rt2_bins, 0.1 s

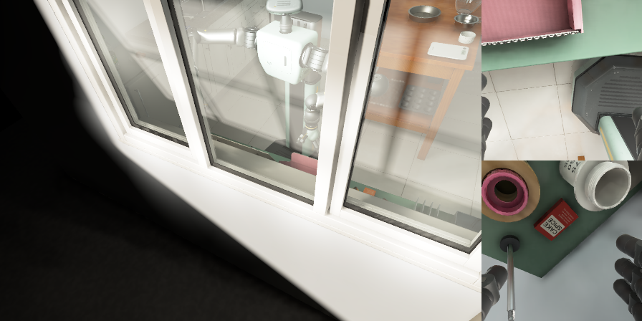R 618 -260 169, 38 9 -92, 43 86 27, 99, tips 0 -60 146, 23 57 147, 0 57 147, -23 57 147. L 321 364 127, 0 0 -100, 0 -100 0, 126, tips 0 76 145, 23 -74 147, 0 -74 147, -23 -74 147. Base. Camera 1383 1027 1365, -45 -53 -72, -68 73 -11

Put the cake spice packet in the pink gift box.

0 135 129 117 126 128 131 56 128 129 128 128 128 128 128 128 128 128 128 128 128 128 128 128 128 128 0 128 128 128 128 128 128 128 128 128 128 128 128 128 128 128
